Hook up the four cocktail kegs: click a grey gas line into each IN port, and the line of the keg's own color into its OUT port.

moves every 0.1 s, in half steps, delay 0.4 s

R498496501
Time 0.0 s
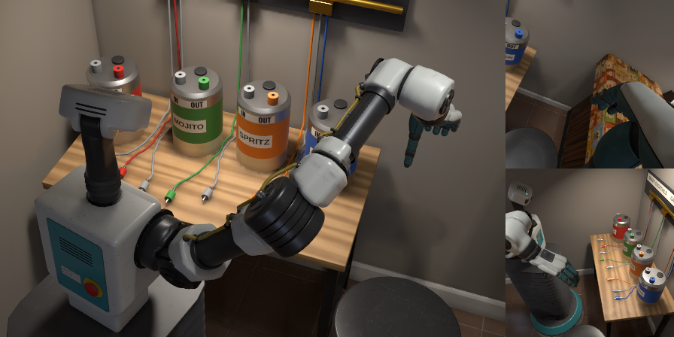C544 R589717501500600500552500585096t515488623i521606624m504606625r487607622l472604602e520693431

hold
R496498502i501500500r500489501l500498501
Ri502500500m501500500r500458494l502476507
Ri502500500m502500500r502437467l506446496
Rm502500500r503451448l507440468
Rl505463455
Rl501490466
Rl500500486
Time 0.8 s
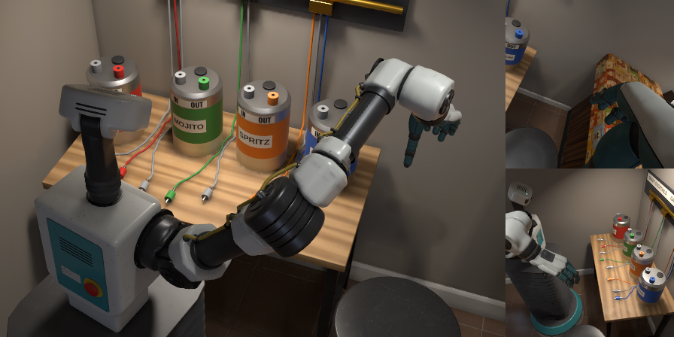C544 R589717501500600500552500585096t515488623i523605624m505606625r487575619l473588608e520693431

Rr500500498l500502495
R498496501r500501496l500501497
R502498504501500497500r500501496
R506502511502498495500r500500498
R512506519503498494500r500500499
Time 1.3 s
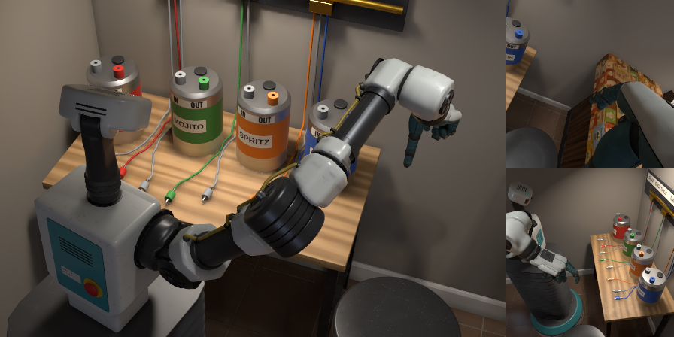C544 R589717501500600500552500585096t515488623i523606624m506606625r490539570l479538562e520693431

R520508525504496491500
R527510533505496488500
R532514540507494483500
R535516545508494480500
R537518548509492479500
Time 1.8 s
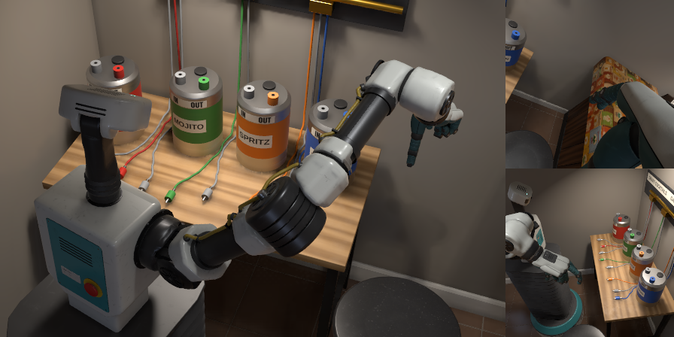C544 R591718503503600502551497586096t515488623i523606624m506606625r490540566l478539560e520694431

R539520552512490476500
R540522558513490473500
R539522561513488473500
R538524564515486472500
R536524564515486469500
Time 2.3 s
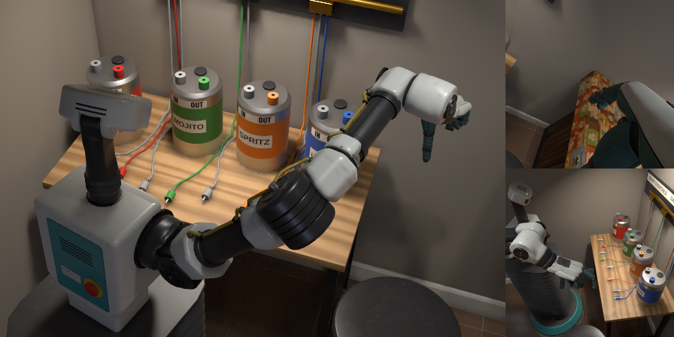C544 R600722513516598507546486588096t515488623i523606624m506606625r490540566l478539560e524694435

R530526566517484468500
R525526564516484467500
R519524562519482467500
R512524561521482466500
R504522559522480468500
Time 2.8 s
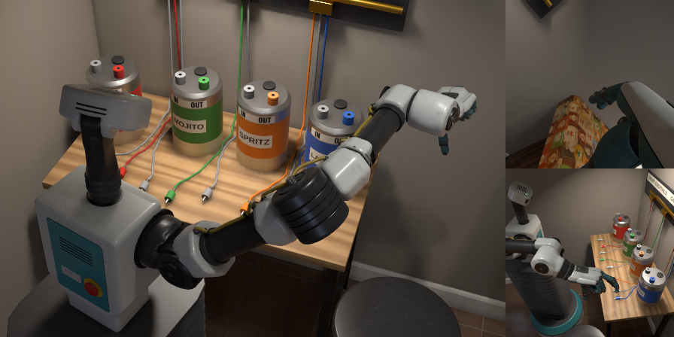C544 R613729530540589523528465589096t515488623i523606624m506606625r490540566l478539560e530697440

R495524555522480468500
R488522549523480470500
R482522543523482472500
R479522538522480473500
R478536536517478473500
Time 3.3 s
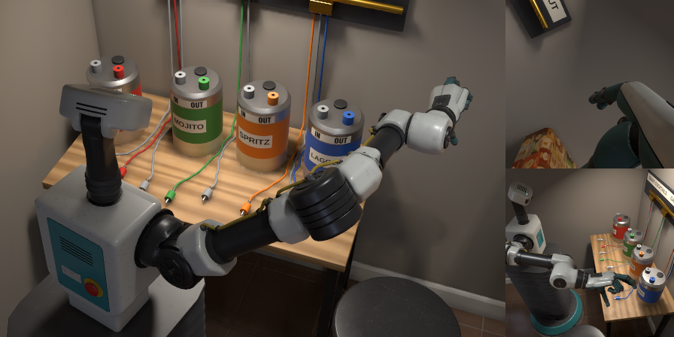C544 R618736547557570544501446584096t515488623i523606624m506606625r490540566l478539560e537702446

R476548535513476473500
R469556532509474475500
R464556526508474477500
R458552520509474482500
R456548514509474486500
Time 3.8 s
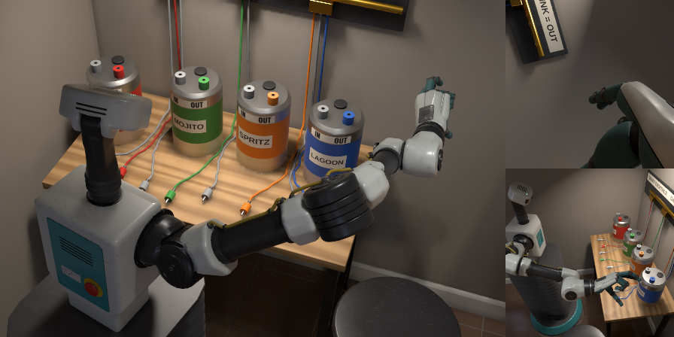C544 R615743559562546564472436572096t515488623i523606624m506606625r490540566l478539560e544709451

R457544509508474489500
R460540505507478492500
R462532502506482494500
R467526502503484496500
R475516500503488496500
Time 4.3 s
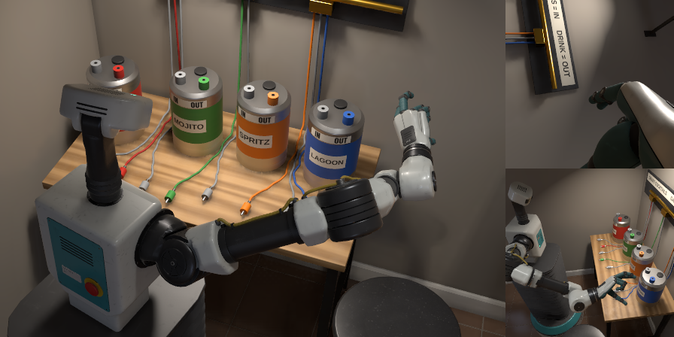C544 R605757565552531580447438558096t515488623i523606624m506606625r490540566l478539560e550717457

R483510498502492499500
hold
hold
hold
hold
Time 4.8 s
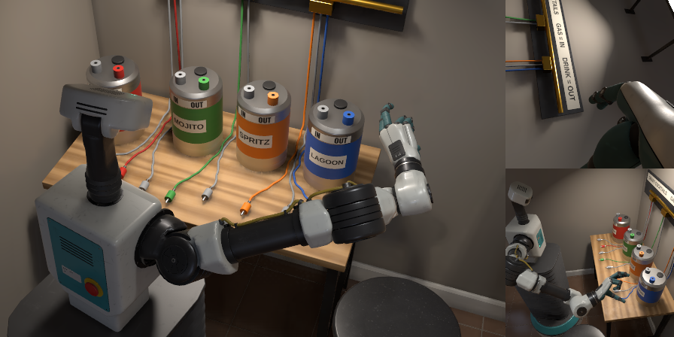C544 R598764566541525588436439547096t515488623i523606624m506606625r490540566l478539560e553722459

hold
R496494500
R493492499
hold
hold
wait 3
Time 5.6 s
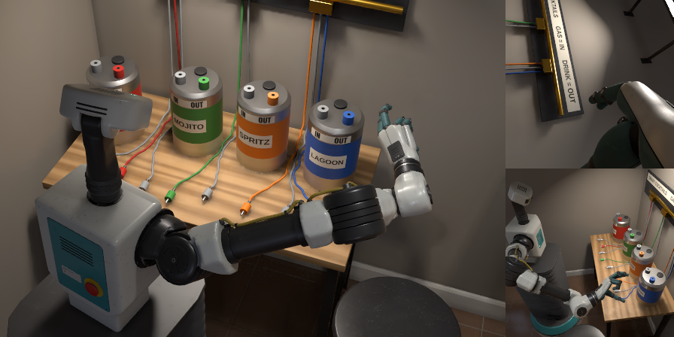C544 R597764566540525588436439547096t515488623i523606624m506606625r490540566l478539560e553722459

R495492496501498497500
R496486493504498498500
R496480488504496498500
R497478486504494498500
R495474482505494497500
R494472480506494499500
R492468477508492498500
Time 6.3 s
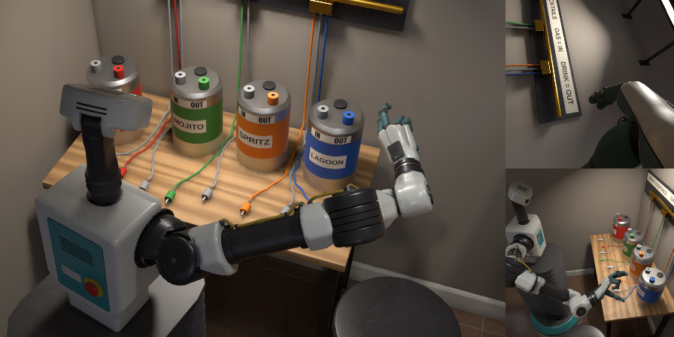C544 R597763565539524589435439545096t515488623i523606624m506606625r490540566l478539560e553723458

R492468472507490496500
R492468468507488496500
R491468466506488494500
R489470463506488494500
R486474460506488494500
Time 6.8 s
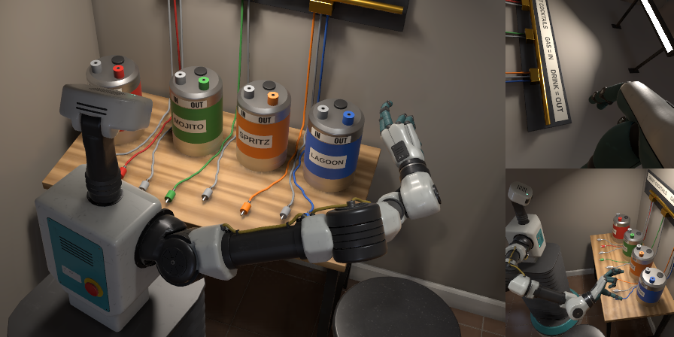C544 R596757560534519592432438538096t515488623i523606624m506606625r490540566l478539560e553725451

R484476457506486494500
R483480455505486493500
R483486455505486493500
R481494456502488492500
R481502456501488493500
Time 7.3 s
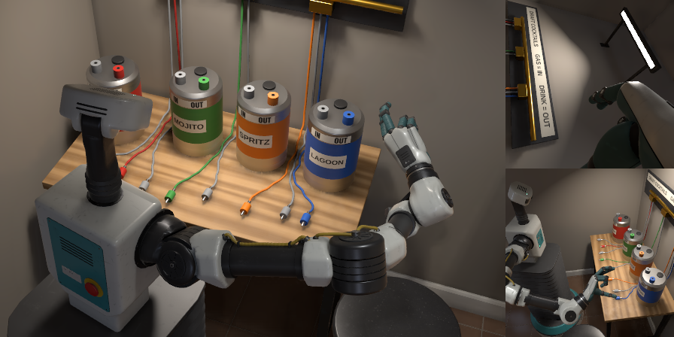C544 R594750551525512596425439527096t515488623i523606624m506606625r490540566l478539560e554732440

R479510457500488491500
R477518460498488492500
R475524466495488491500
R476532472494490492500
R477540478493490490500
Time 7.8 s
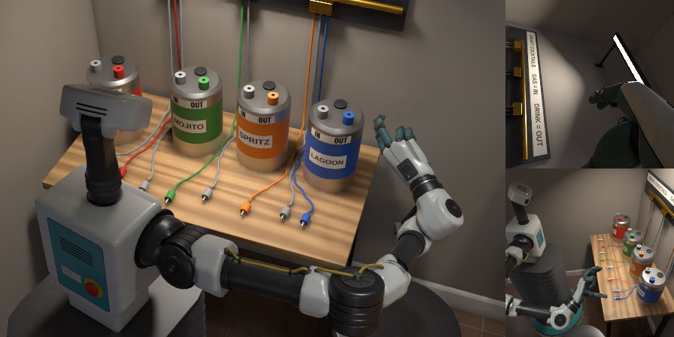C544 R590749540515509598419444518096t515488623i523606624m506606625r490540566l478539560e553746430

R478548484491492491500
R477552492489494492500e491582505
R477556499488496495500e492594515
R477562508486496496500
R477564517484498495500
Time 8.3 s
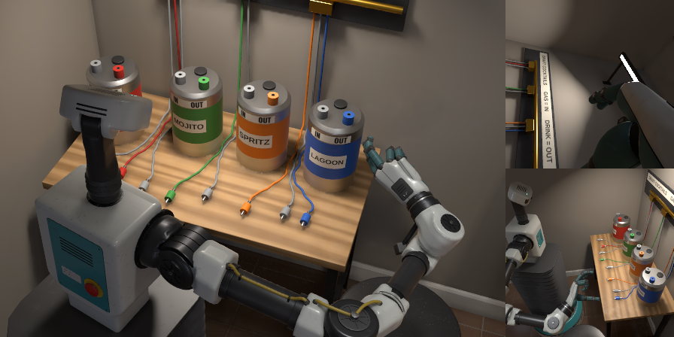C544 R584758533507512599414451513096t515488623i523606624m506606625r490540566l478539560e552763425

R478566527482500496500
R478564535482500496500
R480564543481500499500
R478562548481502499500
R479558554481502499500
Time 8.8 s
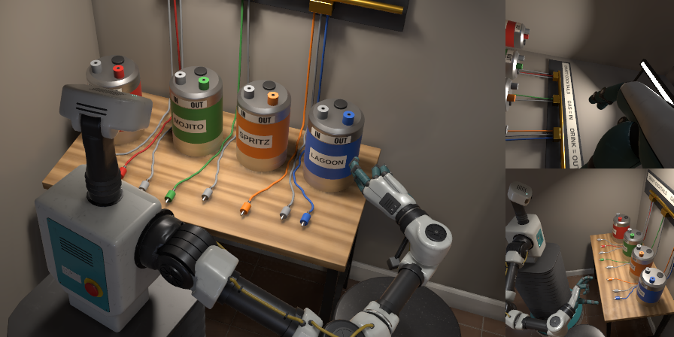C544 R580774535506523597411456516096t515488623i523606624m506606625r490540566l478539560e550783428

R477554560481504499500
R477550564479504500500
R476544565480506501500
R474538566482506500500
R474534566482506500500
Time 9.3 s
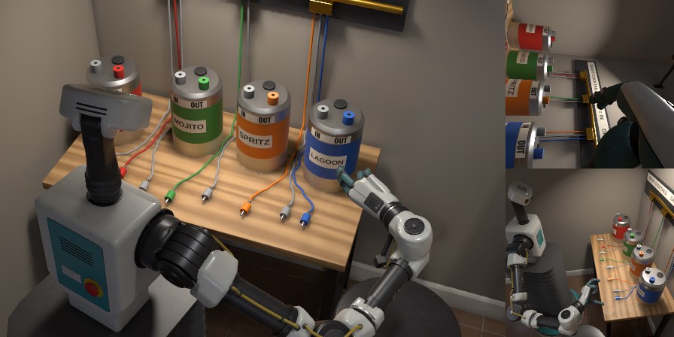C544 R575791547507538592411460523096t515488623i523606624m506606625r490540566l478539560e546801442

R472528567482506500500
R473524564484506499500
R473518564486506499500
R474514561487506500500
R474508557487506500500
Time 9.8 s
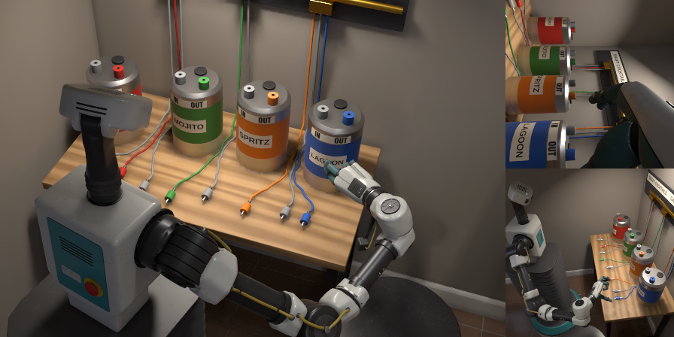C544 R569803564511553584413464534096t515488623i523606624m506606625r490540566l478539560e542811460

R473506553487506500500
R473502548488506499500
R476502544491504500500
R478500539491504500500
R479496534493504499500
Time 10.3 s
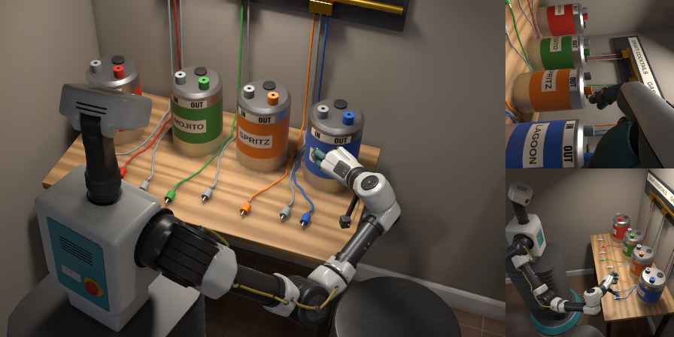C544 R564808580515563576415469543096t515488623i523606624m506606625r490540566l478539560e538814477

R481496528493504499500
R484496525
R487496518497502499500
R489494513497502499500
R493494508
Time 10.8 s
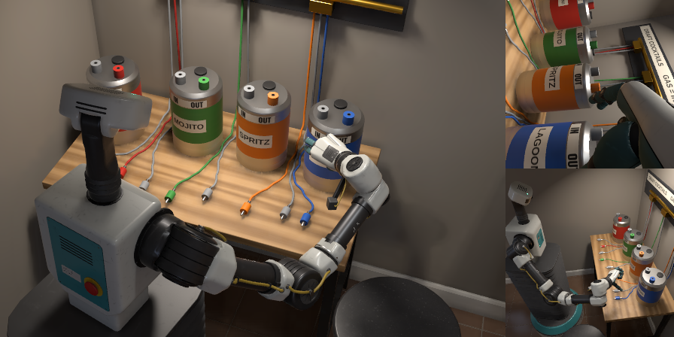C544 R559809590518569570417473548096t515488623i523606624m506606625r490540566l478539560e534813488

hold
R497498499
hold
hold
hold
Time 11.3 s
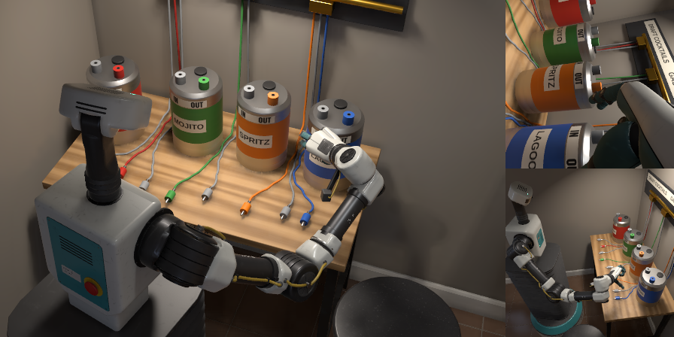C544 R557809594519571568418474551096t515488623i523606624m506606625r490540566l478539560e533812493

R482510505493498499500t500509501i500487501m500491500
R467526511483496498500t500512501i500485501m500488500
R449540518473496496500t500514501i500487500m500488500
R436550520466494495500t500512500i501489500m500488500
R431550519463494495500t500512500i501488500m500488500
R433546515463496495500t500512500i500488500m500488500
R447534510470498495500t500511500i500495500m500488500
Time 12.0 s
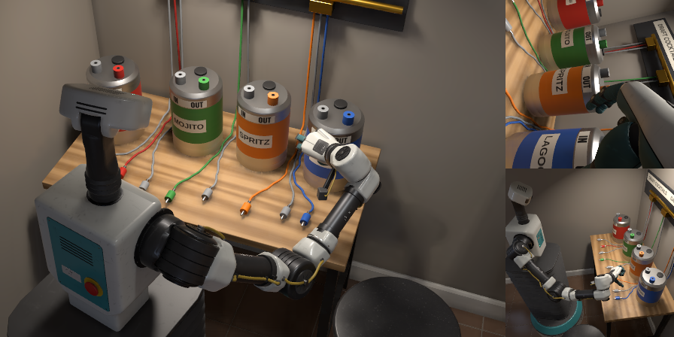C544 R553814595519576562417479551081t515498624i523592625m506596625r490540566l478539560e531813495

R462522504478498496500t500508500i500495500m500495500
R478510501t500502500m500495500
R491500500496500500500t500502500
R497498499t500508499i499495500m500494499r500500499l501500499
Rt500502500i500499500m500499500r499500500l501500500
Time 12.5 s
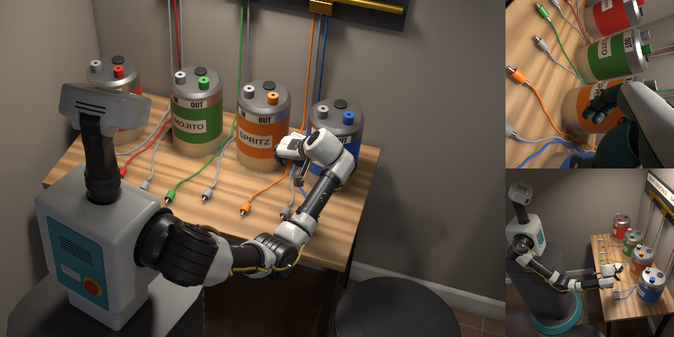C544 R538826599520590539414497551046t515516624i524577625m506578625r490540566l478539560e522813506

Ri500501500r499500500
Rr500500501
hold
R497506499e501508502
R497520499e503524501
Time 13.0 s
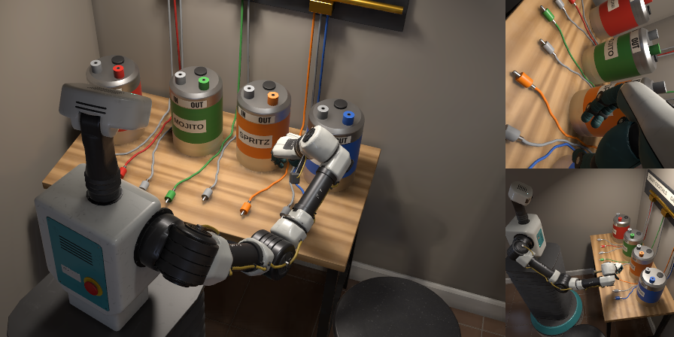C544 R536827598521591535414500551036t515522624i524572625m506573625r490540566l479539560e520813508

R497538499e504542503
R497546499e504552503
R497552499e504556503
R497550499e504554503
R497542499500500500500e505550504
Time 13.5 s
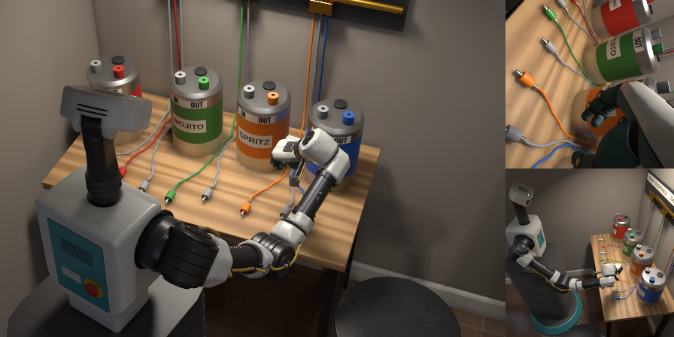C544 R536831598520591535414500551039t515520624i524574625m506574625r490540567l479539560e520815508

R497536499e507548505
R497536499e507550505
R497538499e507550505
R497540499e507550505
R497536499e507550505
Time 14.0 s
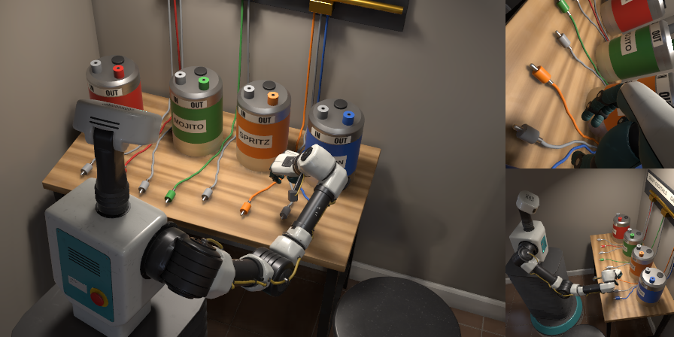C544 R536844599520591535414499551039t515520624i524574625m506574625r490540567l479539560e521829508

R497536499e508550507
R497534499e508552507
R497530499e509550509
R497516499e513544511
hold
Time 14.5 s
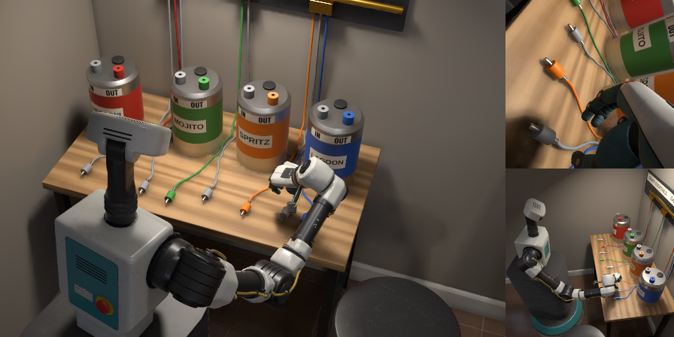C544 R536855599520591535414499551039t515520624i524574625m506574625r490540567l479539560e522842509

R497494499
R498490501501500497500
hold
R497502499
hold
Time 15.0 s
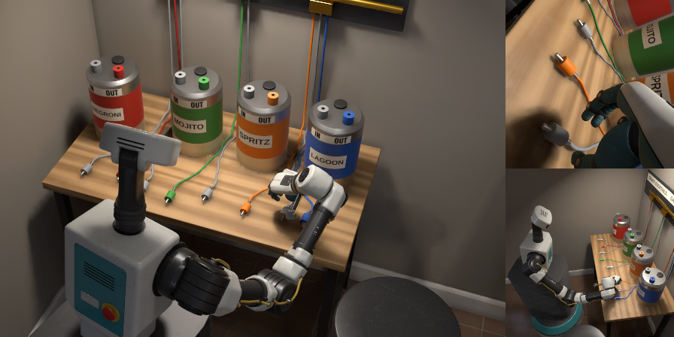C544 R536861599520592535414499551039t515520624i524574625m506574625r490540567l479539560e524854511

R497508499500496500500
R498524501500490500500
R498540501500486500500
R497548504500482500500
R498546505500484500500t500506500i500495500m500495500
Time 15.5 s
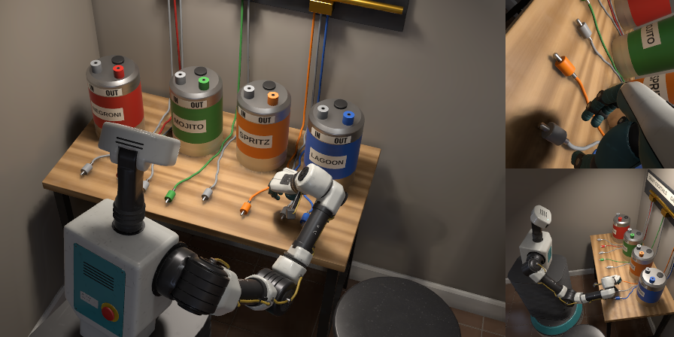C544 R536860599521591535414500551039t515520624i524574625m506574625r490540567l479539560e524853511

R499538507500490500500
R500526504t500505500i500495500m500495500
R499516503t500505500i500494500m500495500
R498508501t500504500i500495500m500495500
Rt500504500i500494500m500495500
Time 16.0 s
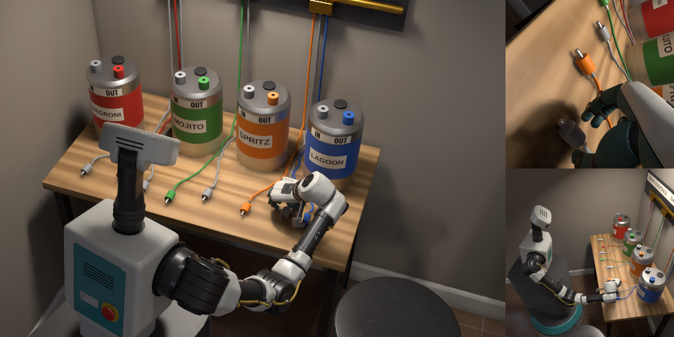C544 R536871600516591537408500540034t515523625i524571626m506571625r490540567l479539560e523854510

Rt500505500i500494500m500495500
Rt500499500i500499500m500495500
Rt500502499i500497499m500499499
Rt501512497i499492498m500496498r500500498l500500499
Rt502523492i498487496m500492496r500500497l500500497
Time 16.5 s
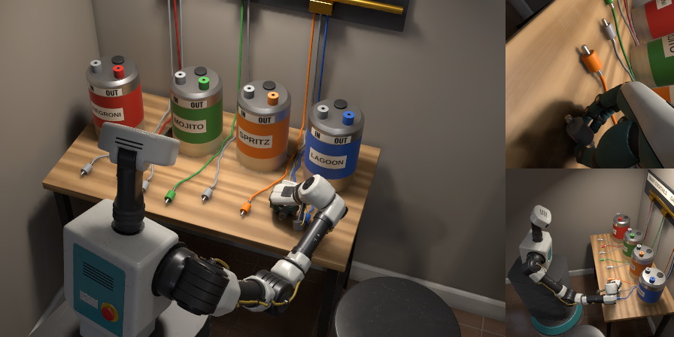C544 R536874600516591538408500539021t515528625i524565626m506564626r490540567l479539560e522854510

Rt503530488i498483494m500487494r500500497l501500497
Rt503528489r500500497
R501488497t503526490i497482494r500500497l501501497
R501466497502502499500t504526490r500500497
R499432498512502493500r500500497l500500498
